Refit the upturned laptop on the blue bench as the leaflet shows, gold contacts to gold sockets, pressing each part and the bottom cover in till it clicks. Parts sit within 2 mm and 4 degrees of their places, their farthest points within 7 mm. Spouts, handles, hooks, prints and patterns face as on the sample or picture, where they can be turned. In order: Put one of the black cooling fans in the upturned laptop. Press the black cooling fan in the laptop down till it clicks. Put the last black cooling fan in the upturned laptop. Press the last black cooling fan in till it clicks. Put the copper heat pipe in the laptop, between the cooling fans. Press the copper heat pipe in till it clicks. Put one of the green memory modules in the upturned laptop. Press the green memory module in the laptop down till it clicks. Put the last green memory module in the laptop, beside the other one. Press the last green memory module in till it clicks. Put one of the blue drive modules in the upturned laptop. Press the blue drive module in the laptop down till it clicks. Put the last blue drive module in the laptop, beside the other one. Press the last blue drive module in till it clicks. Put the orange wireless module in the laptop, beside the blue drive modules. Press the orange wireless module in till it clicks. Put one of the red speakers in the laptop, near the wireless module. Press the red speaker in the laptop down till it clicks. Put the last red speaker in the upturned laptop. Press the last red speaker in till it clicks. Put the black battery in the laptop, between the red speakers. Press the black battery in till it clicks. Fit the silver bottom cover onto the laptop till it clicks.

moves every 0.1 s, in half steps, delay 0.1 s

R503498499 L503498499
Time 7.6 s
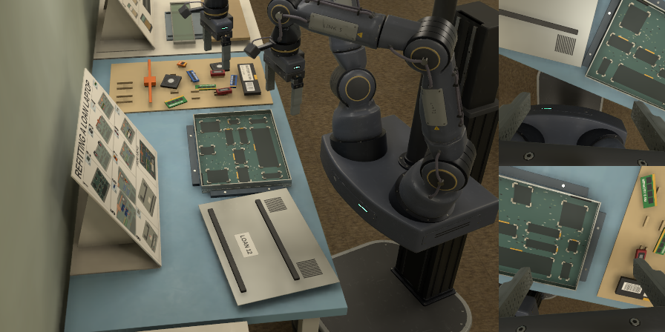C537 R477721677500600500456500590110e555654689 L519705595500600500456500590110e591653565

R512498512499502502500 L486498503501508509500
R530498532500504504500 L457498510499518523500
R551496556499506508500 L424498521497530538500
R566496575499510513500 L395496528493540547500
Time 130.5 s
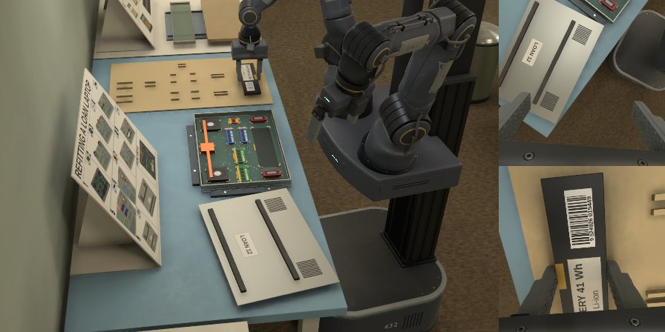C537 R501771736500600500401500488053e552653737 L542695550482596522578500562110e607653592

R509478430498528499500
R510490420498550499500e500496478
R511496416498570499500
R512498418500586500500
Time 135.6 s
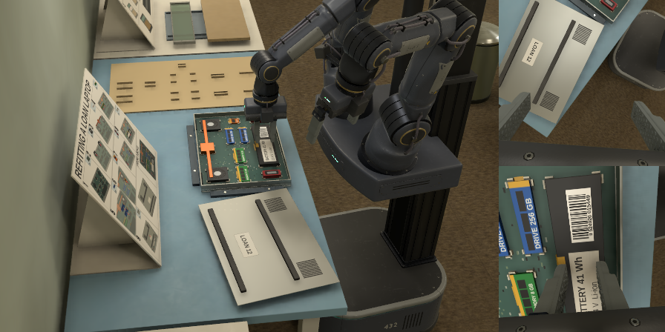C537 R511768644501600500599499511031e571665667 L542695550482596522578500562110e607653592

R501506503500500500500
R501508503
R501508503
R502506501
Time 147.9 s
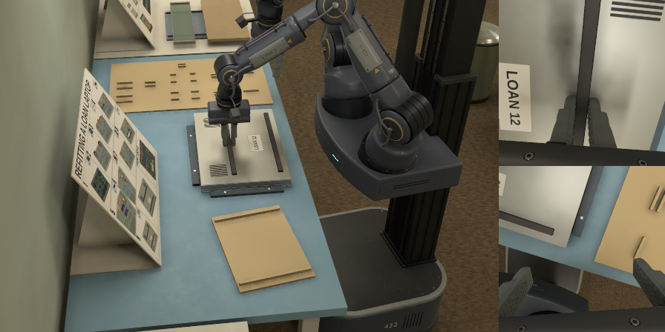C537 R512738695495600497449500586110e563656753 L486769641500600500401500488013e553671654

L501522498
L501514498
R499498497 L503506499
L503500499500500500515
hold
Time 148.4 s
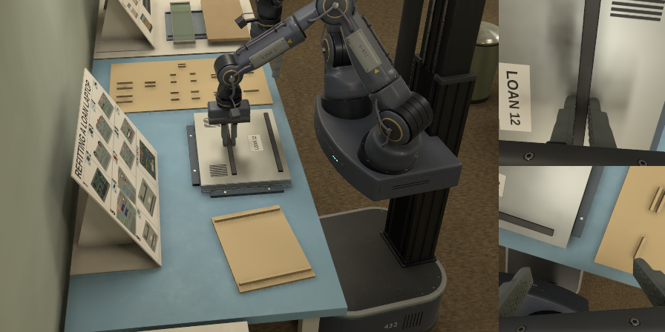C537 R511738694495600497449500586110e563657753 L486769641500600500401500488013e553671654

hold
hold
L503498499
hold
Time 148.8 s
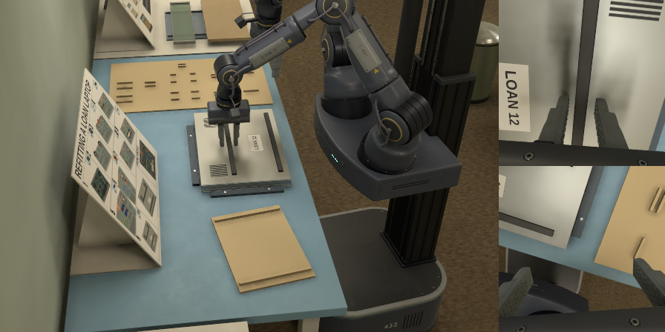C537 R511738694495600497449500586110e563657753 L486769641500600500401500488028e553671654

L503496499
L503478499
L503458499499500502540
L508436501499500502540
L518424503500500500540
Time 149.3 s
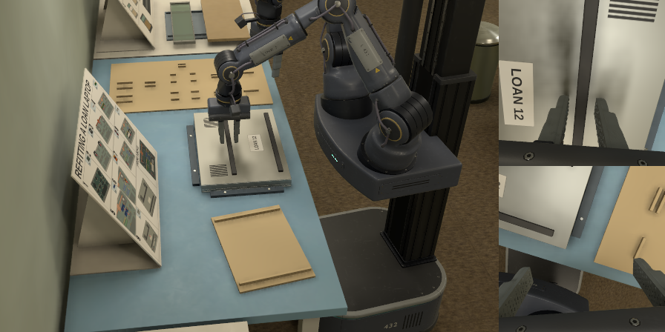C537 R511738694495600497449500586110e563657753 L486765641500600500401500488028e555669653

L524420505501500498540
L524424505500500500540
L522436505500500500540e535482499
L518452503500500500540
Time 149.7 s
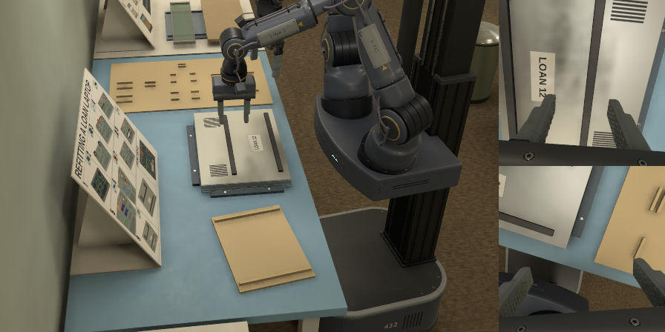C537 R511738694495600497449500586110e563657753 L490749642500600500401500488064e563663651

L510476502500500500540
L504492500500500500540
L501500498500500500531
hold
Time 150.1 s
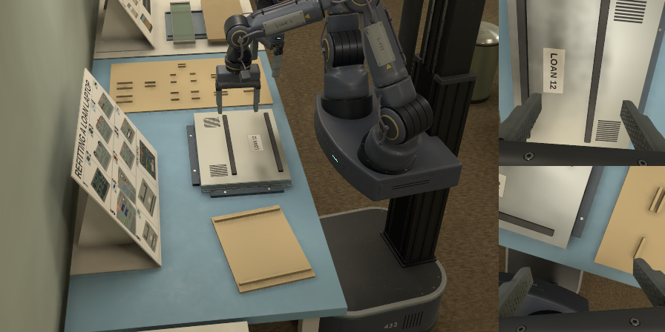C537 R511738694495600497449500586110e563657753 L492743643500600500401500488093e567661651

L503498499
hold
hold
hold
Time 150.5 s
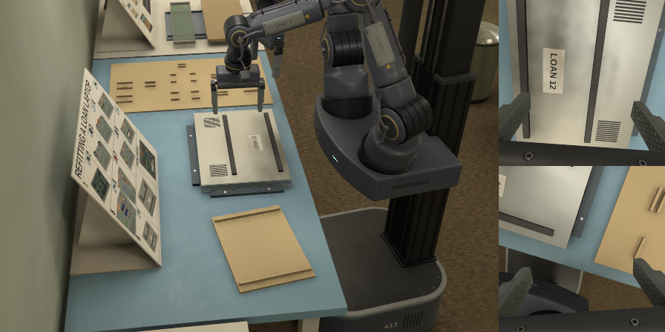C537 R511738694495600497449500586110e563657753 L492742643500600500401500488110e567661651

hold
hold
hold
hold
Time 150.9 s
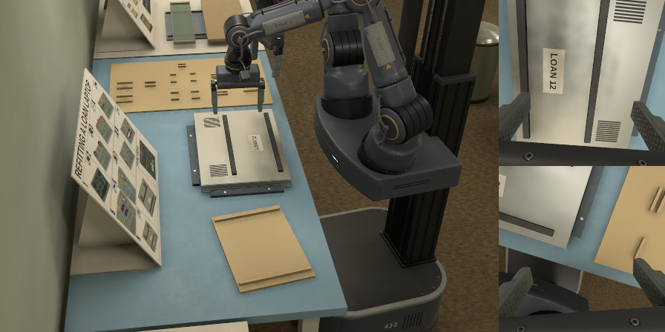C537 R511738694495600497449500586110e563657753 L492743643500600500401500488110e567661651

hold
hold
hold
hold
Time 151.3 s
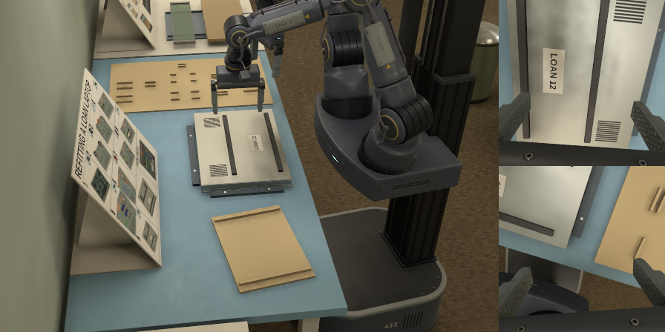C537 R511738694495600497449500586110e563657753 L492743643500600500401500488110e567661651

done
